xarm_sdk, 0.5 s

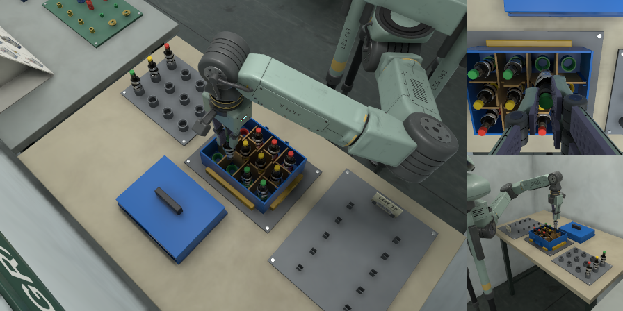R 636 -187 175, 0 0 -100, -13 -99 0, 11. Base. Camera 973 79 890, -38 -29 -88, -57 82 -2
arm.set_servo_cartesian([636.2, -186.8, 175.0, 179.8, 0.2, -7.5])
arm.set_gripper_position(80)
base.move(0.0, 0.0, 0.0)

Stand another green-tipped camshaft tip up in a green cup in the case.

arm.set_servo_cartesian([639.0, -182.6, 173.2, 180.0, 0.1, -7.5])
arm.set_gripper_position(3)
base.move(-0.2, 0.2, 0.0)
